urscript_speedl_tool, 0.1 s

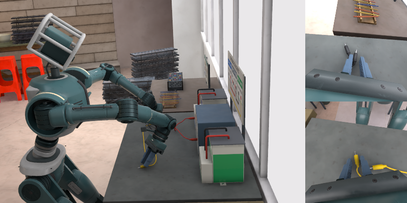R -85 813 1612, -54 81 -23, -40 -1 92, 26. L -26 814 2217, 20 70 68, 96 -1 -27, 20. Base. Camera 1638, -2 31 95, 100 6 0

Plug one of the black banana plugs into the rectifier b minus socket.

speedl(in_tool([-0.005, 0.004, 0.022, 0.00, 0.00, 0.00]), a=5) # right
rq_move(196) # right
speedl(in_tool([-0.016, 0.003, 0.019, 0.00, 0.00, 0.00]), a=5) # left
rq_move(208) # left
set_base([0.000, 0.000, 0.00])
